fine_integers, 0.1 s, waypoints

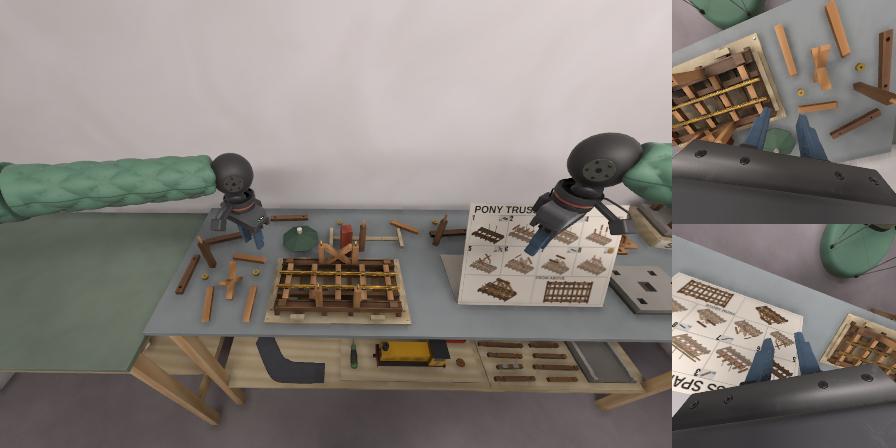R 541 -428 1162, 0 0 -100, -54 84 0, 30. L 623 234 1075, 0 -1 -100, 51 86 0, 36. Base. Head 1 43. Camera 144 1 1593, 73 2 -69, 3 -100 0
54140,-42753,116215,8881,-30089,25,2969,62258,23425,107473,8329,30277,-84,3640,0,0,0,252,7499

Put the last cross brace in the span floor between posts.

54159,-42729,116246,8879,-30090,25,2969,60423,28886,105690,4689,31053,-83,3640,-1,-3,1,226,7494
